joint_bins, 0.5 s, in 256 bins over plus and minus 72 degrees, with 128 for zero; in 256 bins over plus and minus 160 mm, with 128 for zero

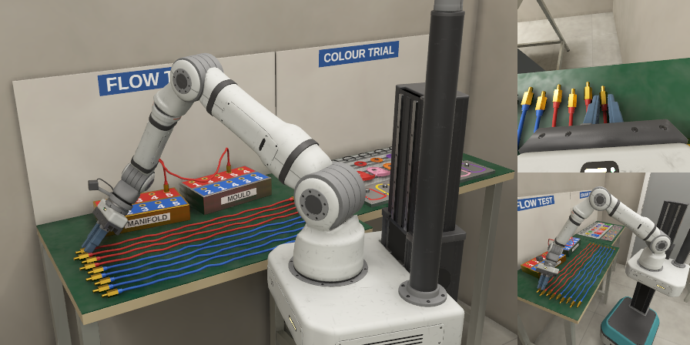R joints 52 55 92 73 41 51, 565 -419 816, 65 18 -74, 27 -96 0, 14. Torso joints 501. Base. Camera 451 1033 1532, -22 -91 -35, -97 24 -2

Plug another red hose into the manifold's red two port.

125 119 117 74 127 173 1 128 128 128 128
